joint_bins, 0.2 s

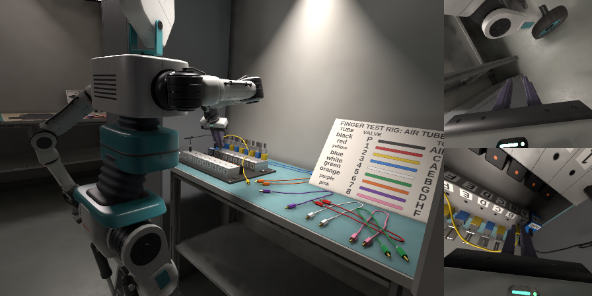R joints 93 -2 -104 81 61 -63 74, 558 127 933, 54 20 -82, -34 94 0, 12. L joints -51 17 11 73 113 -27 -31, 63 372 513, 49 -19 -85, -77 36 -52, 30. Torso joints 376. Base. Camera -382 -810 1207, 70 68 -21, 71 -71 5

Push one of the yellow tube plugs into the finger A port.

126 127 127 126 126 130 128 0 128 128 128 128 128 128 128 59 128 128 128 128
